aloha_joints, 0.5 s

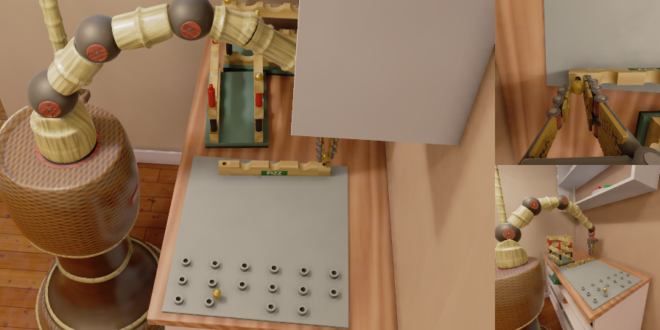R joints -15 41 24 61 0 53 -88, 740 188 96, 1 0 -100, -98 -22 -1, 20. Torso joints 237. Base. Camera 780 -1079 1484, -14 64 -76, 98 21 -1
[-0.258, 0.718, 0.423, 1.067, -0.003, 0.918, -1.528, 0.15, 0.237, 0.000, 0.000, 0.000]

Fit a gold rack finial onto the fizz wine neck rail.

[-0.253, 0.728, 0.433, 1.068, -0.002, 0.894, -1.533, 0.00, 0.237, 0.000, 0.000, 0.000]
